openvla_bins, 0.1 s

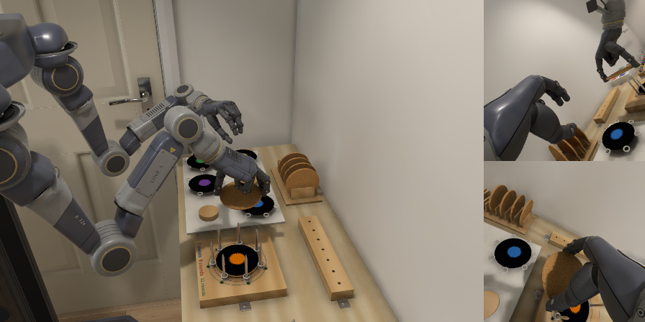R -5 70 957, 1 77 64, 100 -4 3, 92, tips 15 -6 124, 24 100 125, 6 103 125, -10 42 59, -22 41 53. L -26 -75 1144, 55 82 -14, -42 42 81, 41, tips 15 -19 124, 24 -75 125, 6 -75 126, -10 -40 66, -21 -39 60. Base. Camera 704, -3 -86 -50

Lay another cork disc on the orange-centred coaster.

127 134 122 120 135 131 206 128 128 128 128 128 128 128 128 128 128 128 128 128 128 128 129 127 136 132 116 133 133 128 131 128 128 125 128 128 126 128 128 128 128 128 128 128 128 128 128
